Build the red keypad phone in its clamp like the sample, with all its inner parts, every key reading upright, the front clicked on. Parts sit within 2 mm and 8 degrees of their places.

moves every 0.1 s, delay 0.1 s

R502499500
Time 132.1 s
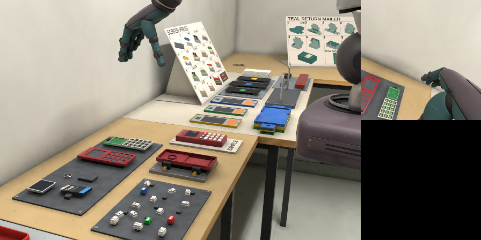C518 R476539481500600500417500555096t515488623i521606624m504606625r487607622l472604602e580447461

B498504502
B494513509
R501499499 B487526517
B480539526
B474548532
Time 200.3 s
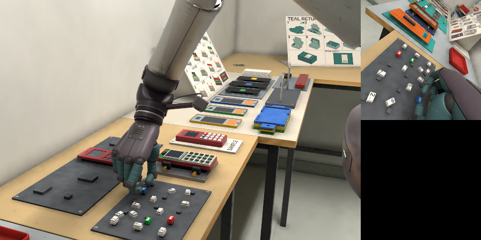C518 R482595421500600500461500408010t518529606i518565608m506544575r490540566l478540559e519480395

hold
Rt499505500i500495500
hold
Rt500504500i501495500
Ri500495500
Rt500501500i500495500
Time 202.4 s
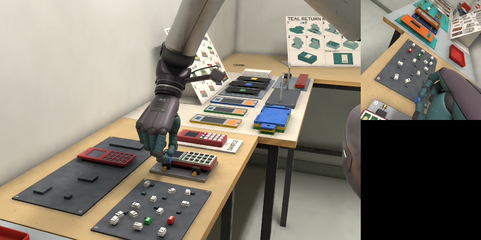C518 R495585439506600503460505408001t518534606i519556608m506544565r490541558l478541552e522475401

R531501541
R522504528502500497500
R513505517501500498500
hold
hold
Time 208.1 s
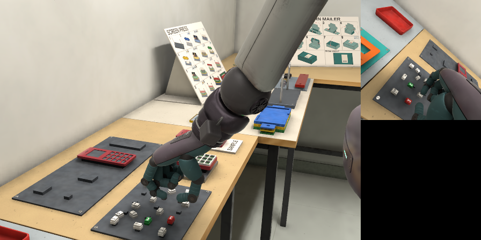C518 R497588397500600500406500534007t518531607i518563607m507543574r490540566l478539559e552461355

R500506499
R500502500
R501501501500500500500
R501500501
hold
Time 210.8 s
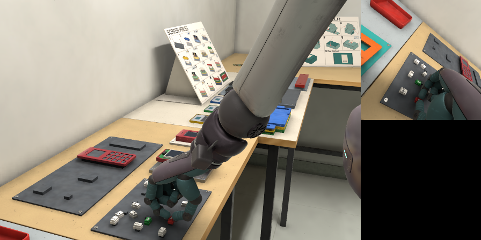C518 R497595395500600500409500540000t518535607i519554608m507543574r490540566l478539559e548469349

R501497500t501505498i501495498m500500497r500500497l501501497
R502489501m500500497r500500497
R502480506499500500500m500500497r500500497l501500498
R505473522498500499500t501506497m500500497r500500497l500500498
R507471542497500499500
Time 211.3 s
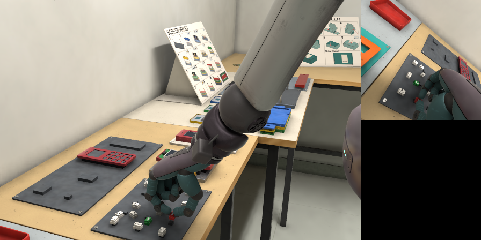C518 R497592396500600499409500540000t518535607i519553608m507543569r490540561l479540555e550466350

R511478563497500498500m500500497r500501497l500500498e487469569
R514487577496500498500e478478578
R515494585496500498500m500500497r500501498l500501498
R516498588495500499500
R516499590495500499500e483497585
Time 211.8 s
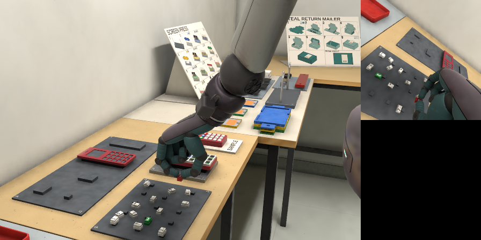C518 R501586420503600495409505540000t518535607i519554608m507543564r490541557l479540552e545456375

R517499588496500499500m500501499r499501499l500501499e488502580
R516499581496500498500e492505568
R515500569
R512503550497500499500m500501499r500501499
R508505532
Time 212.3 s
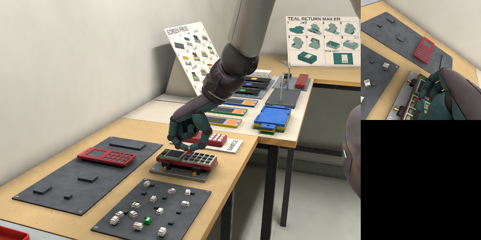C518 R505586451505599490409508540000t518535607i519554608m507544563r490542556l478542551e539456404

R505505517
hold
hold
hold
hold
R500501500505499498500
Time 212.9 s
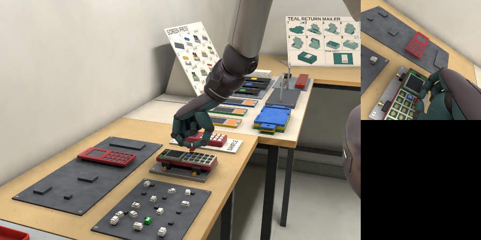C518 R507587457505599488409509540000t518535607i519554608m507545562r490543556l478542551e537458410

R499503499509498496500
R499505499509498496500
R500505499
R500504499
R499503499501500501500
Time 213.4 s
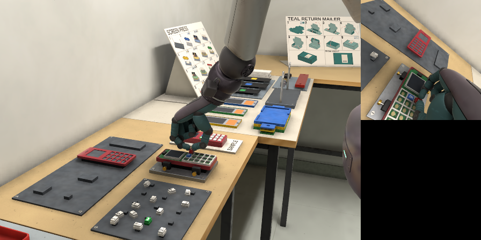C518 R506588457509600497408509539000t518535607i519554608m507545562r490543556l478542551e536459407

R500502499500500506500
R502502500499500510500
R503501501499500510500
R503501501
hold
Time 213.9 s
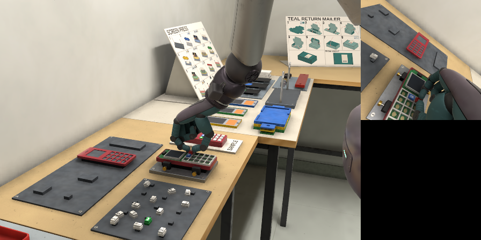C518 R506589457500600496408502539000t518535607i519554608m507545562r490543556l478542551e533461407

hold
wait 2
Rt501504498i501496498
Rt500501499i500499499
Rt500499500i500501500
Rt500496500i500504500
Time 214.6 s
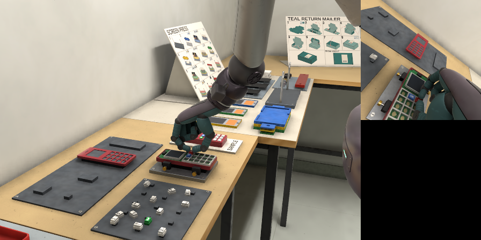C518 R506590457499600496408500539000t518535607i519554608m507545562r490543556l478542551e533462408

Rt500494501i499505500
Rt500499500i499506500m500499505r500498503l500500502
Rm500499506r500498506l500499503
Rm500500506r500499505l501497504
Rm500500506r500500503l501498505
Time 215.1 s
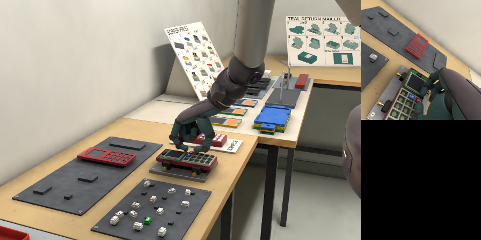C518 R506590457499600496408500539005t518532607i518560608m507544567r490541559l478541553e533462408

R501497500m500499505r500500502l500500503
R500494499m499499504r500500502l500500503
R498490495r500500502
R494487488501500500500m500500501r500500502
R486488474r500500502l501500501
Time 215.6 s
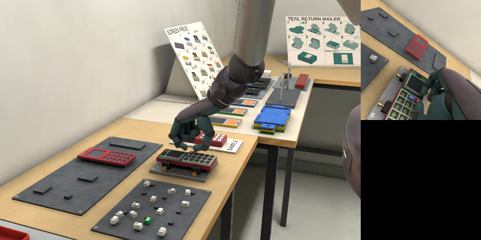C518 R506588457499600496408500539004t518533607i518561608m506543574r490541564l478539558e534461407

R478492458e509490464
R470496444r500500501e507494454
R465499434501500499500e506497447
R462499429e508499444
R461499427
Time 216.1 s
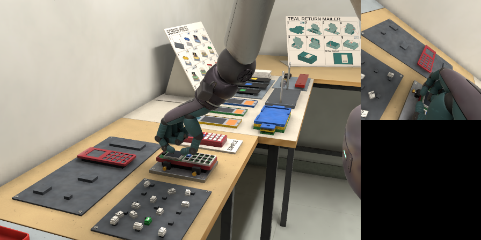C518 R498586442499600497408500539004t518533607i518561608m506543574r490540566l479539559e537457394

R462499426501500500500
R462499426501501500500
R462499426
R463500429501501500500
R467505437501500500500
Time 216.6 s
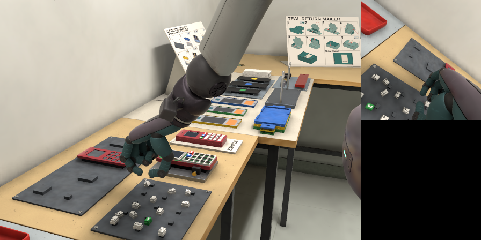C518 R483585414500600499408500539004t518533607i518561608m506543574r490540566l479539559e542458374

R473510449
R483514466
R491515482
R497512493500500500500
R500507498
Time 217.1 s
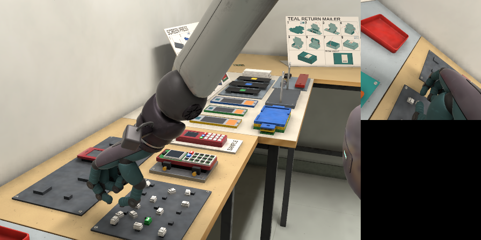C518 R473589395500600500408500539004t518533607i518561608m506543574r490540566l479539559e542465361

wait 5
R501499501
hold
hold
R501500501t500498500i500502500
R501502501
R500504501500501500500
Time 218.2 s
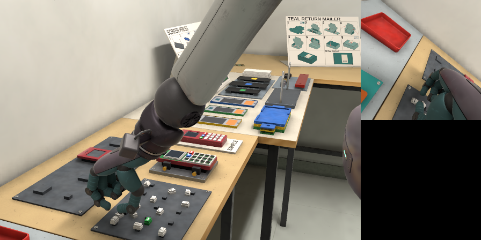C518 R473591395500600500408500540005t518532607i518562608m506543574r490540566l479539559e541466360

R500506500i500500499
R500507500
R501508500
R501507501
R501505501
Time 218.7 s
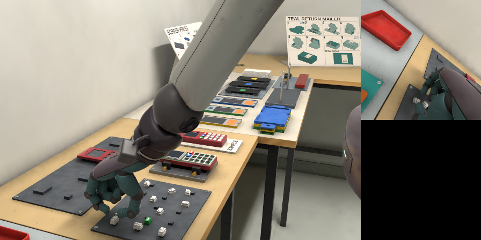C518 R472593395500600500409500540007t518531607i518563607m506543574r490540566l479539559e540469359

hold
R501501500
hold
hold
hold
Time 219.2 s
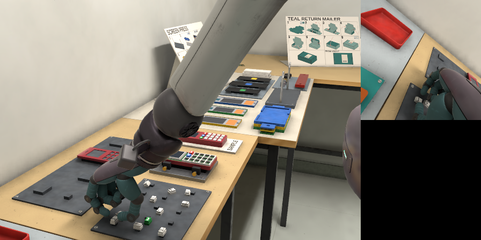C518 R472595395500600500409500540007t518531607i518563607m506543574r490540566l479539559e539470358

Rt500505500i500495501
hold
Ri501495500
Rt500502500i501494500
Ri501494500
Rt500501500i500495500
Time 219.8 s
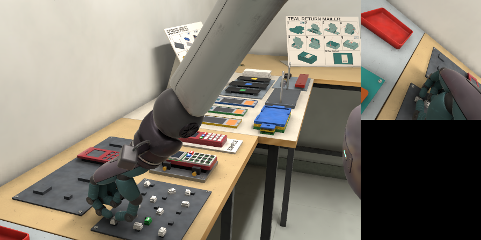C518 R472595395500600500408500540000t518536607i519556608m506543574r490540566l479539559e539470358

Rt500499499i500498499
Rt500502497i500497497m500500498r500500499l500500499
R501498501t501504497i501496497m500500497r500500497l500500497
R501491501i501497497m500500497l501500497
R503483503t501506498i501495498m500500497r500500497
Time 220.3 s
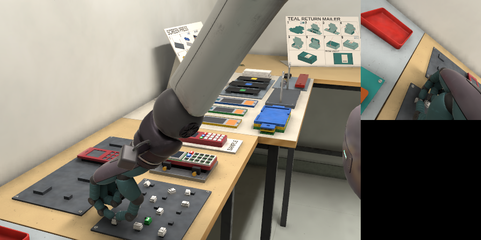C518 R472595395500600500408500540000t517535606i519553608m507543572r490540564l479539558e539470358

R509475512499500500500m500500497r500500497l501501498
R517472524498500500500m500500497l500500498
R527476541497500499500m500500497r500500497l500500498
R535483553497500499500i501495496m500500497l500500498e504472550
R541491562496500498500m500500497r500501497l500501498e500477556
